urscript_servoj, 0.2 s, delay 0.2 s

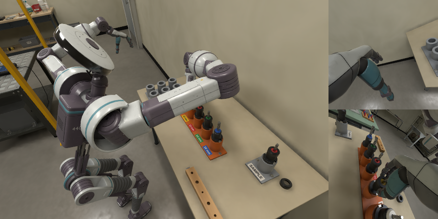R joints 136 30 -112 98 120 -107 -149, 635 -138 165, 0 0 -100, -84 -55 0, 42, tips 21 26 153, 34 89 155, 9 88 154. L joints 98 96 -49 110 88 -70 16, 603 587 330, 0 0 -100, -100 0 0, 119, tips 22 14 152, 30 -130 154, 6 -130 154. Torso joints 386. Camera -47 -740 916, 44 59 -68, 74 -66 -10
servoj([2.3760, 0.5272, -1.9483, 1.7129, 2.0951, -1.8696, -2.6015]) # right
rq_move(164) # right
set_thumb([0.021, 0.026, 0.153]) # right
set_index([0.034, 0.089, 0.155]) # right
set_middle([0.009, 0.088, 0.154]) # right
servoj([1.7043, 1.6741, -0.8557, 1.9166, 1.5427, -1.2270, 0.2844]) # left
rq_move(0) # left
set_thumb([0.022, 0.014, 0.152]) # left
set_index([0.030, -0.130, 0.154]) # left
set_middle([0.006, -0.130, 0.154]) # left
set_torso([0.386])

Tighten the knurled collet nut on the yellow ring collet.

servoj([2.3796, 0.6134, -1.9662, 1.6610, 2.3186, -1.6636, -2.1423]) # right
rq_move(201) # right
set_thumb([0.024, 0.058, 0.144]) # right
set_index([0.032, 0.070, 0.150]) # right
set_middle([0.009, 0.072, 0.149]) # right
servoj([1.7053, 1.6749, -0.8547, 1.9170, 1.5438, -1.2278, 0.2841]) # left
